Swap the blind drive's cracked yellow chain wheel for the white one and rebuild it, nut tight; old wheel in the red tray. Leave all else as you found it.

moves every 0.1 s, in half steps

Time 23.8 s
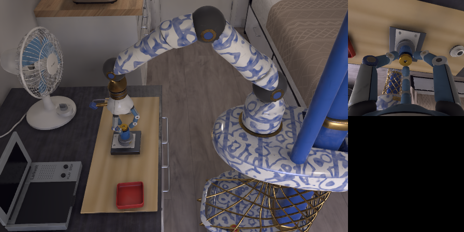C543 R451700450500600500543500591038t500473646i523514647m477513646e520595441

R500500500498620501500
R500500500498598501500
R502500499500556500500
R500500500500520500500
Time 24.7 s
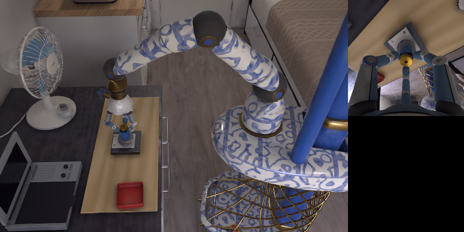C543 R451700450499600500590501543036t500474646i523513647m477513646e520596437

Rt500505500i496497500m504498500
Rt500505500i495497500m504498500
Rt500505500m504498500
Rt500502500i499500500m500499500
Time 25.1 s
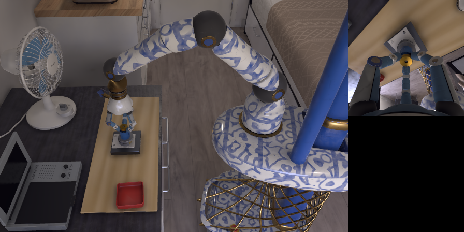C543 R451700450499600500590501543026t500480647i518510647m481511647e520596437

Rt500502499i495498498m504497498
Rt500506497i491495496m509495496
Rt500508496i488493494m512493494
hold
R500498500500486500500
R500498500501460497500i489495495
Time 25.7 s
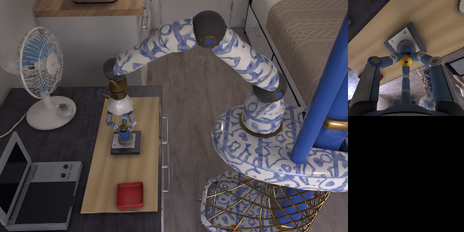C543 R451700450500600500587500550024t500481646i517510646m482510646e520596437

R500498500502430499500
R502498499500404500500
R502498499500390500500i491494495m510496495
R500498500500386500500i490494495m511495495
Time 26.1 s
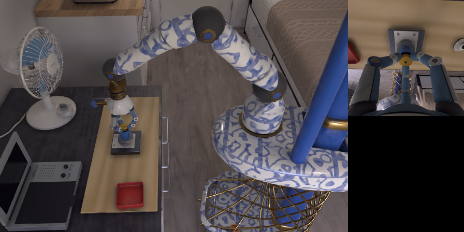C543 R451700450500600500535500594024t500481646i517509646m482510646e520595442

R501498502500384500500
R501498502500384500500
R501498502500384500500
R501498502500384500500
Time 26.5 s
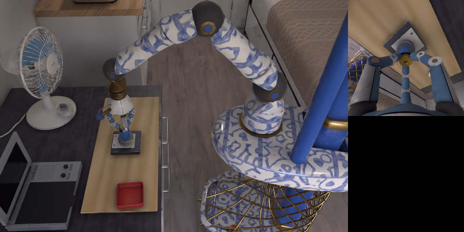C543 R451700450500600500454500589024t500480646i517509646m482510646e520594448

R501498502500384500500
R501498502500384500500
R501498502500386500500
R499498503502386499500
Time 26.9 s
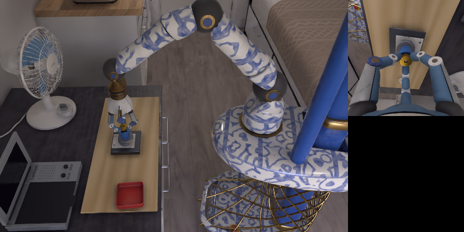C543 R451700450500600500403500526024t500480646i517509646m482510646e520594454

R499498503502384499500
R499498503500384500500
R499498503500384500500
R499496503501384502500
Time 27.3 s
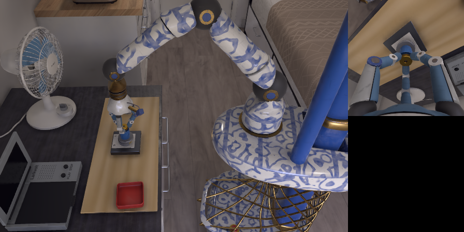C543 R451700450501600500416501446024t500480646i517509646m482510646e519595460

R499496503501384502500
R499498503500384500500
R497498503500386500500
R496496501500386500500
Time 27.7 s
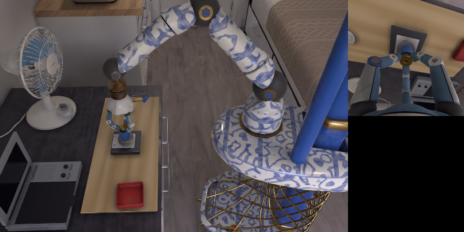C543 R451700450500600500483500401024t500481646i518509647m483510646e519596466

R498496501500384500500
R498496501501384502500
R498498501501384502500
R498496501500384500500
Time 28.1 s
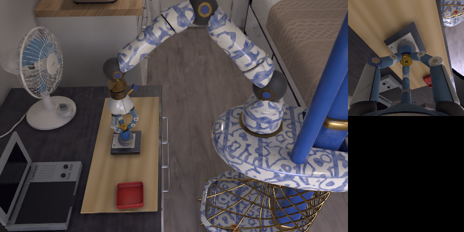C543 R451700450500600500562500421024t500481646i517510647m482510646e519598473

R498496501500408500500
R500498500500450500500
R500496500500482500500
hold
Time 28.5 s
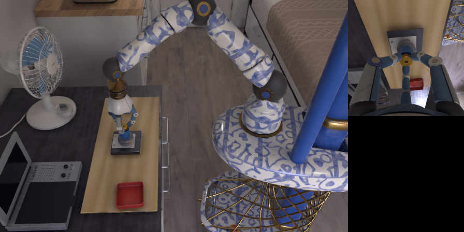C543 R451700450501600500584500446024t500481646i517510647m482510646e518600476

Rt500506497i491494495m510495496
Rt500507497i489494495m511495495
hold
Rt500504499i495497498m506497498
Rt500499500i500499500m500499500
R499496498501506502500i501500500m499500500
R499498498500512500500t500498500i501501500m499501500
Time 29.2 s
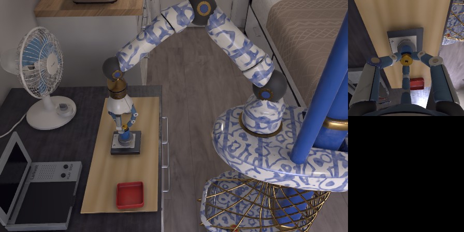C543 R451699450500600500583500444027t500480646i519510647m481511647e518600476

R500500500500530500500t500498499i501501499m498501499
R500500500500554500500t500497500i501502500m497501500
R502500499500580500500t500495500i504503499m496502500
R502500499500604500500i504503499
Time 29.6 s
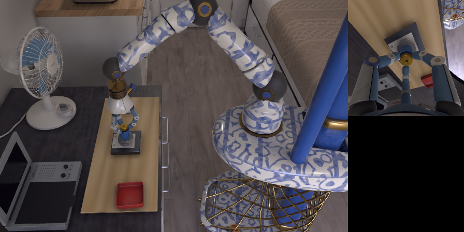C543 R451699450500600500550500413035t500475646i522513646m477513647e519598473

R500500500498618501500i503502500
R500498500498622501500t500498501
R501500502499622498500
R500500500499624498500t500499500i499500500
